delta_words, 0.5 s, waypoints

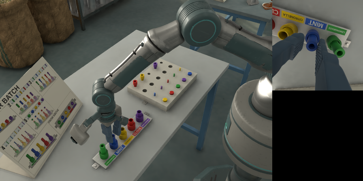R -133 850 626, 0 100 -3, -62 -3 -79, 28. Base. Camera 929, -2 68 73, 100 4 0

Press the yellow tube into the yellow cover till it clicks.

R right 1 away 2 B500500500
